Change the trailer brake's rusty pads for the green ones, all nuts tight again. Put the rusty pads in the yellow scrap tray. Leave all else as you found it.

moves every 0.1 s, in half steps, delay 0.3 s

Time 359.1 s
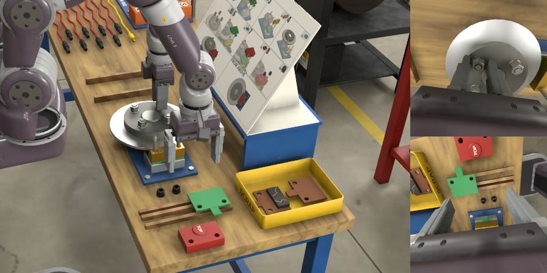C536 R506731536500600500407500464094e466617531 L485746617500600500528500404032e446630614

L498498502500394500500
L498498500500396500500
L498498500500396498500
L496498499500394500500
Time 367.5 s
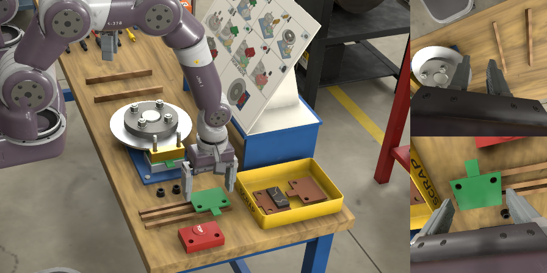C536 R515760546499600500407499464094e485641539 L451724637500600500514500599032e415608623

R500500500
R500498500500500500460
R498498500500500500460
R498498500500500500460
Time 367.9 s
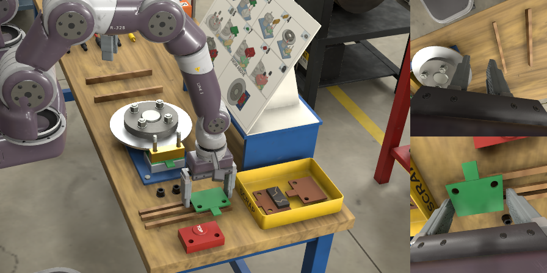C536 R515764546500600500407500464094e486644540 L451724637500600500514500599032e415608623

R498498500500500500490
R498500500500500500490
R498500500500500500490
hold
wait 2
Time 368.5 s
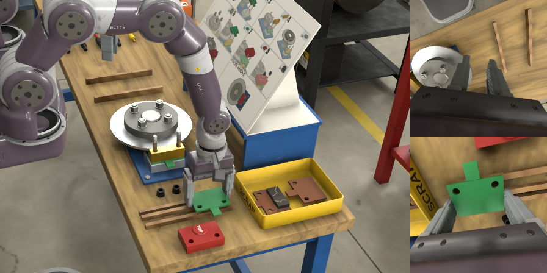C536 R515764546500600500407500464083e486644540 L451723637500600500514500599032e415608623

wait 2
R498486500
R496470501
R490444511
R480426523
R466422542 L496498501
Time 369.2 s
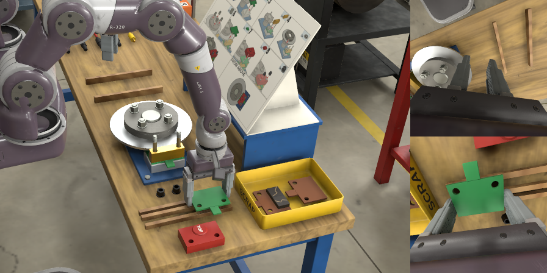C536 R515763546500600500407500464084e486643540 L451724637500600500514500599032e415608623

R453428560
R448436569
R445444573
R441448574
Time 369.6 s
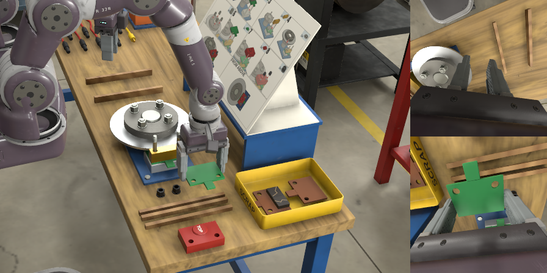C536 R510748552500600500407500464084e478632542 L451723637500600500514500599032e415608623

R441450574
R443454571
R450458564
R463470547
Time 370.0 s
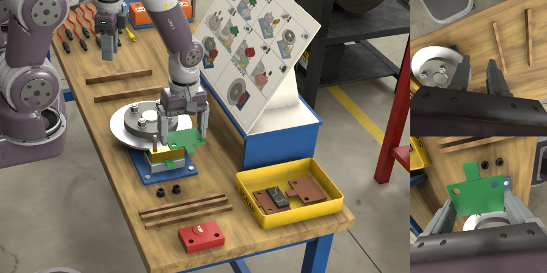C536 R498736569500600499407500464084e466622549 L451724637500600500514500599032e415608623

R476482529
R488490512502500500500
hold
hold
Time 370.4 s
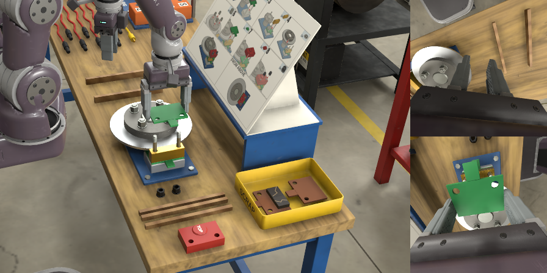C536 R489729581500600499407500464084e457617553 L451724638500600500514500599032e415608623

R498510500
R498524500
R498536500
R498540500
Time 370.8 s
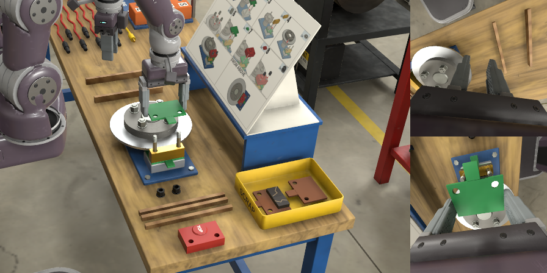C536 R488729582500600500407500464084e456616553 L451723637500600500514500599032e415608623

R498536500
R500526500
R498514498
hold
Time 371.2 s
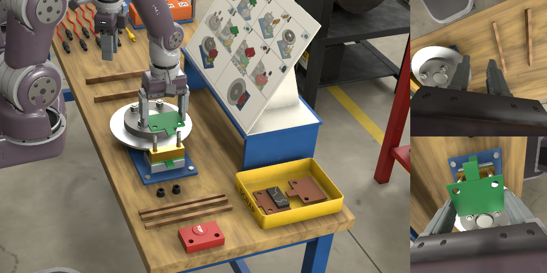C536 R488736582500600500407499464084e459621556 L451724638500600500514500599032e415608623

hold
hold
R498502500
R498508500
R498508500
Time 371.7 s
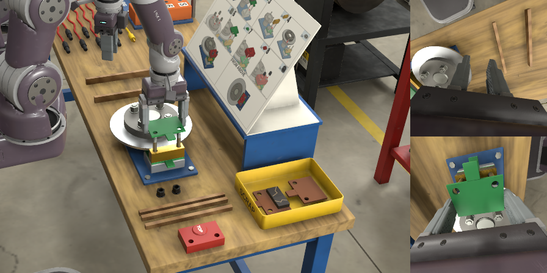C536 R488740582500600500407500464084e461624558 L451723637500600500514500599032e415608623

R498506500
hold
hold
hold
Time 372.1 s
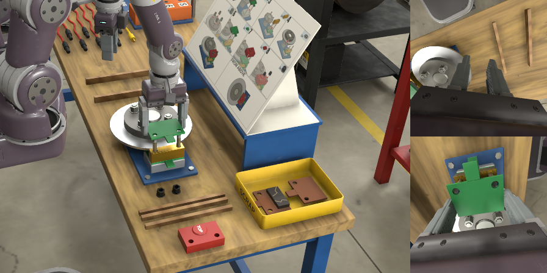C536 R488742582500600500407500464084e462625559 L451724638500600500514500599032e415608623

R498506500
R498516500
R498524500
R498526500
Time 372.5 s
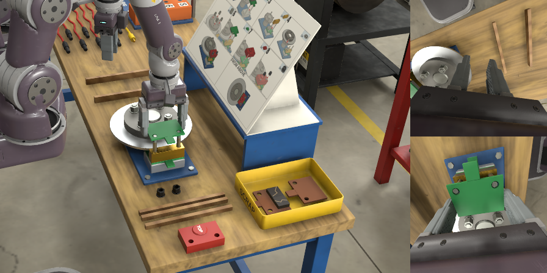C536 R488743582500600500407500464084e462625559 L451723637500600500514500599032e415608623

R498524498
R498518500
R498512500
R498508500
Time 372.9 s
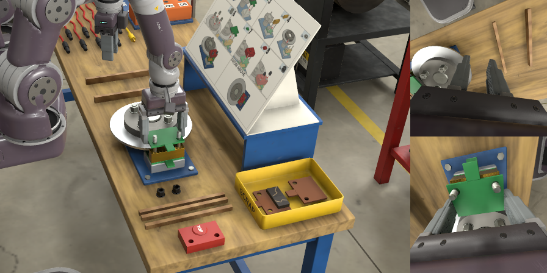C536 R488748582500600500407500464084e464629561 L451724637500600500514500599032e415608623

R498504500
R498502500500500500510
hold
R498500500
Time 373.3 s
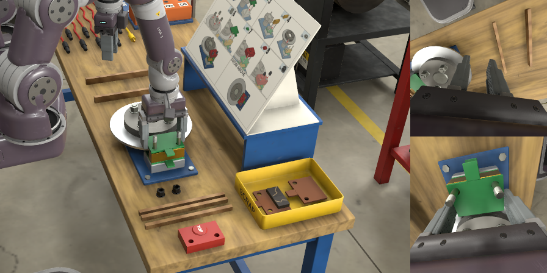C536 R488752582500600500407500464084e465632562 L451723637500600500514500599032e415608623

hold
hold
hold
R498484498
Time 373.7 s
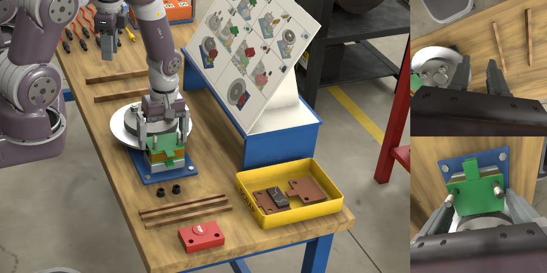C536 R488753582500600500407500464094e466632562 L451724638500600500514500599032e415608623

R498466498
R498440498
R501420492
R512434457
R527462423
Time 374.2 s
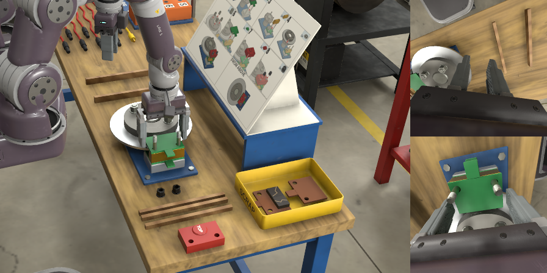C536 R488749582500600500407500464094e464630561 L451724638500600500514500599032e415608623

R536490404
R539510397
R537520396
R535524396
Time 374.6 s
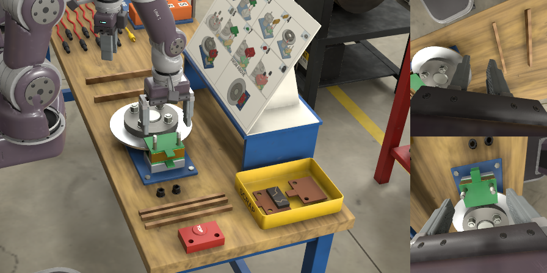C536 R491736574500600501407500464094e461620552 L451724638500600499514501599032e415608623

R535526398
R535528398
R537528396
R535530400
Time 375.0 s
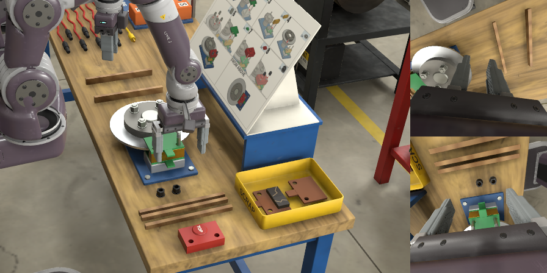C536 R499740551499600501407500464094e468621540 L451724637500600499514500599032e415608623

R532530404
R529526413
R519518436
R512510461
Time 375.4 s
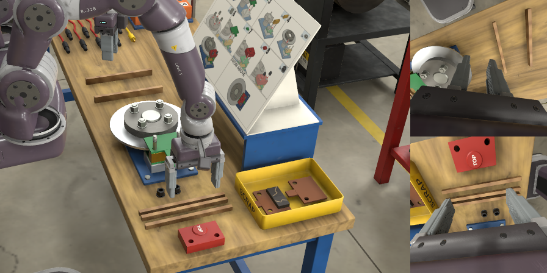C536 R508746530499600501407500464094e476627528 L451723637500600500514500599032e415608623

R505504482
hold
hold
hold
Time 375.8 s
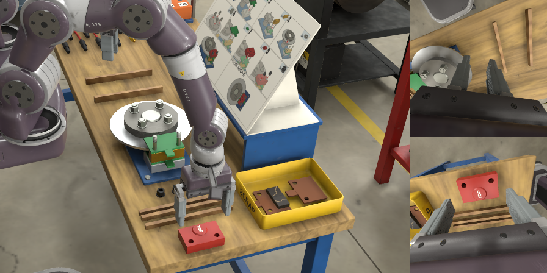C536 R513751515499600501407500464094e480632519 L451723637500600500514500599032e415608623

hold
hold
R498506500
R498518500
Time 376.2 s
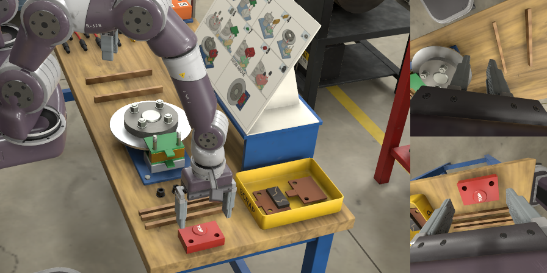C536 R513751515500600500407500464094e481632519 L451723637500600500514500599032e415608623

R498534500
R498546500
R500548500
R498546500
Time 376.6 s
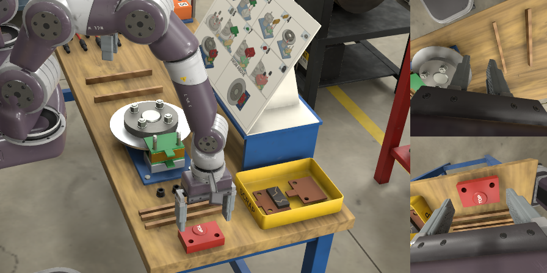C536 R513754515500600500407500464094e482634519 L451723637500600500514500599032e415608623

R496534499
R498520500
R498508500
R498502500
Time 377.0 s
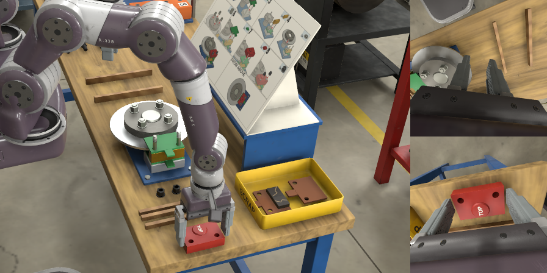C536 R513765515499600500407499464094e486642518 L451723637500600500514500599032e415608623

hold
hold
R498498502500500500460
R498500502500500500460
R498500500500500500460
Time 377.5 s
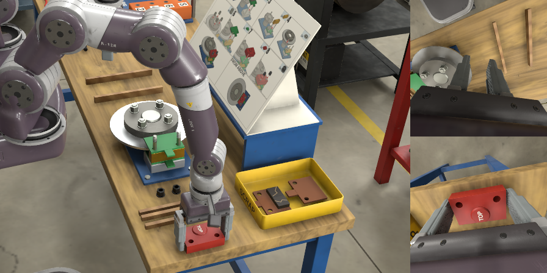C536 R513767515500600500407500464094e487645518 L451723637500600500514500599032e415608623

R498500500500500500490
R498500500500500500490
R498500500500500500490
hold
hold
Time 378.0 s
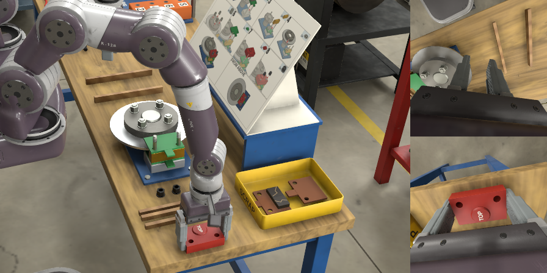C536 R513767515500600500407500464088e488645518 L451723637500600500514500599032e415608623

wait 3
R498486502
R498470502
R495446505
R491424517
R482422544
R474430569500500500500
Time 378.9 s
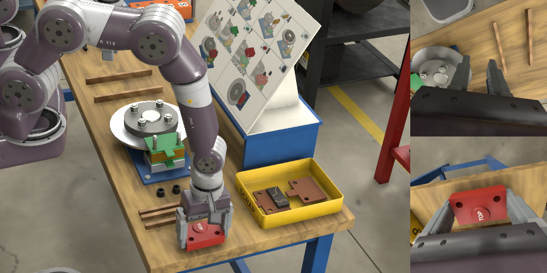C536 R513765515500600500407500464088e486643518 L451724637500600500514500599032e415608623

R468444582
R465452588
R464456592
R463458592
